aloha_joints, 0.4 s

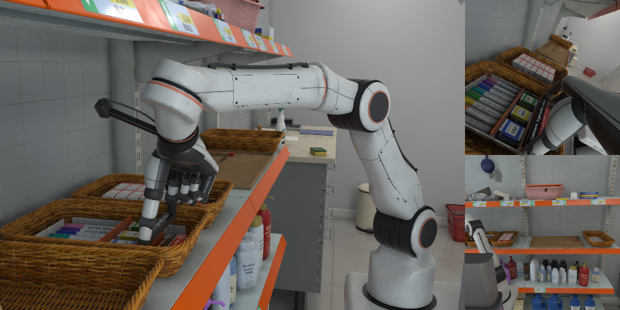R joints -50 28 62 -88 140 82, 538 339 72, 22 0 -98, 4 -100 1, 92, tips 21 -11 176, 22 142 178, 9 63 92, -15 60 82, -31 58 74. Torso joints 404. Base. Camera 226 1105 357, 22 -96 -19, -97 -23 1
[-0.870, 0.495, 1.084, -1.542, 2.440, 1.434, 0.68, 0.021, -0.011, 0.176, 0.022, 0.142, 0.178, 0.009, 0.063, 0.092, -0.015, 0.060, 0.082, -0.031, 0.058, 0.074, 0.404, 0.000, 0.000, 0.000]

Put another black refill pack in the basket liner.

[-0.867, 0.487, 1.117, -1.494, 2.390, 1.485, 0.57, 0.020, -0.005, 0.177, 0.022, 0.137, 0.179, 0.009, 0.062, 0.091, -0.015, 0.060, 0.082, -0.030, 0.058, 0.074, 0.404, 0.000, 0.000, 0.000]
